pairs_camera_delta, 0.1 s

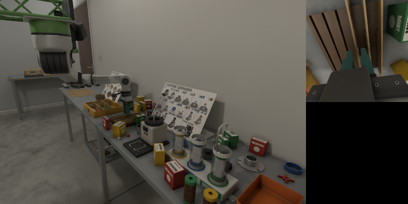R -184 72 1136, -1 96 29, 61 24 -76, 19. Base. Camera 483, 1 -95 -30

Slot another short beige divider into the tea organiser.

position x=+0 y=+22 z=+8 | base forward=+0 left=+0 turn_left=+0.0
